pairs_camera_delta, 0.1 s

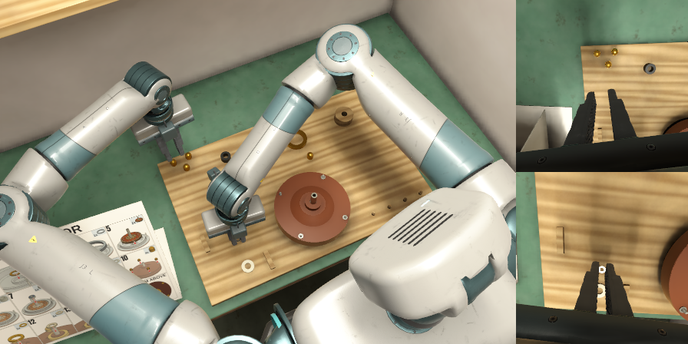R -49 160 1114, 2 45 89, 94 -30 13, 11. L -201 -47 1098, 3 45 89, 86 -46 21, 21. Base. Camera 1128, -3 -45 -89

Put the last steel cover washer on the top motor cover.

R: position x=+49 y=-61 z=-2 rotation rx=+0.0 ry=+0.4 rz=-0.1 grip=-1 | L: position x=+0 y=+0 z=+0 rotation rx=+0.0 ry=-0.1 rz=+0.0 | base forward=+0 left=+0 turn_left=+0.0
